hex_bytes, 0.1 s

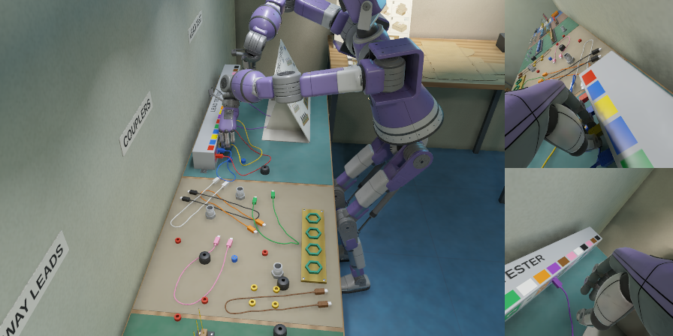R -24 789 1655, 0 100 1, -16 -1 99, 20, tips 15 29 125, 24 64 125, 6 64 126, -10 41 66. L -104 915 1358, 1 100 0, 11 0 99, 5, tips 18 -35 125, 21 -58 126, 4 -52 123, -10 -40 66. Base. Camera 966, 0 60 80, 100 1 0

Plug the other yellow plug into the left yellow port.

800800800800800800C848008008008008008008008008008008008008287FC7FF800800800FFF8008008008008008008008008008008008007FC801802
